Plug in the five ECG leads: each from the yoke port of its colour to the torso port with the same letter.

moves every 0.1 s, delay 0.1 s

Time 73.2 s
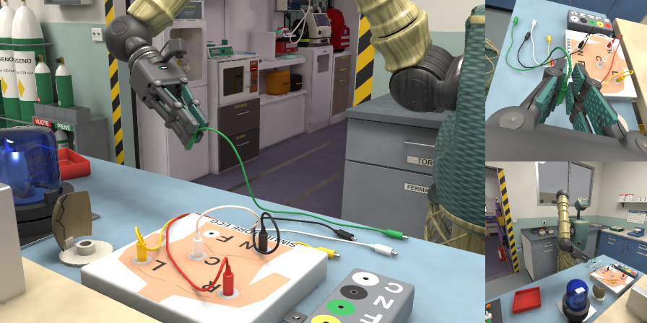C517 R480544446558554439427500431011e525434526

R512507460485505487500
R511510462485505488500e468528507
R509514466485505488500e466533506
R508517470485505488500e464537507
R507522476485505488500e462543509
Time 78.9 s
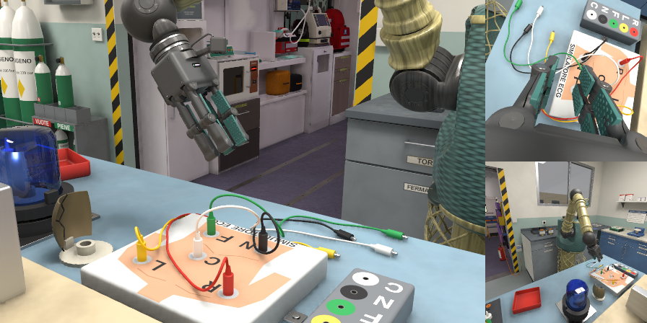C517 R493544430550582472452500412033e550427496

R512497499504484510500
R512498499503483510500
R512500499503483509500
R512500498503483508500
R511501498502482508500
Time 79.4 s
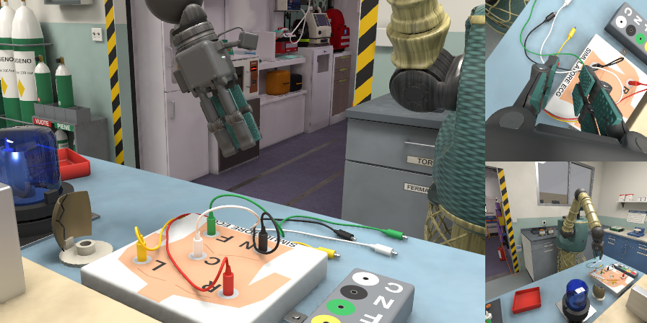C517 R500543430539592493484500401033e561424489

R511501499501482508500
R512501498500482507500
R511502498500482506500
R510503498499482506500
R510503498499482506500
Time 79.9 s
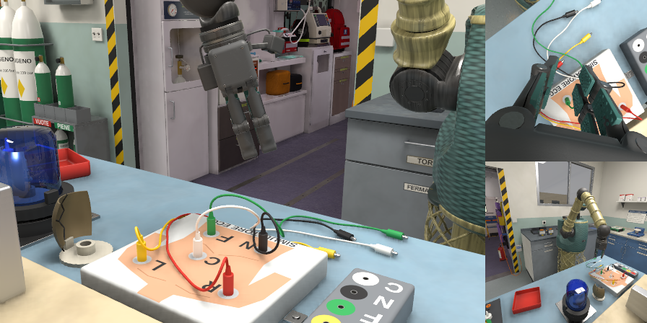C517 R505544429528596504515500401033e569422488

R511503498499482505500
R510503497498481505500
R509504497498481505500
R509505498498482504500
R509505497498482503500
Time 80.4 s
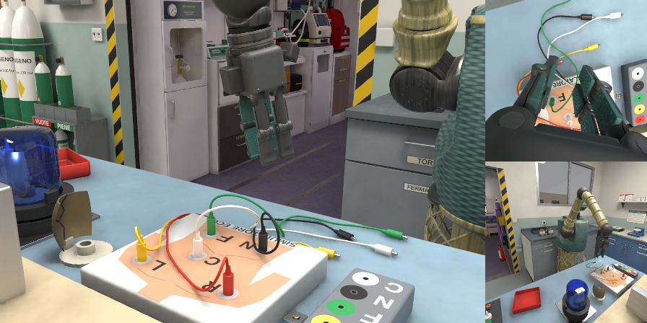C517 R510547428517598509548500412033e573420490

R509505497498481503500
R508505498498481503500
R508505498497481503500
R508506497497481502500e500497505
R507507498498481502500e499498505
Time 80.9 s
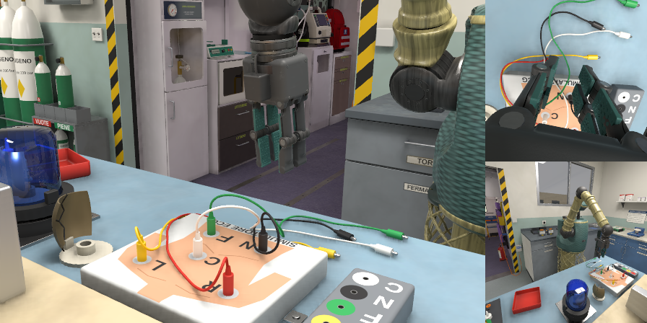C517 R515550426508599508575499434033e573419493

R507507497498481502500
R507507498498482502500
R507506498497482501500
R507506498497481501500
R506507498498480501500
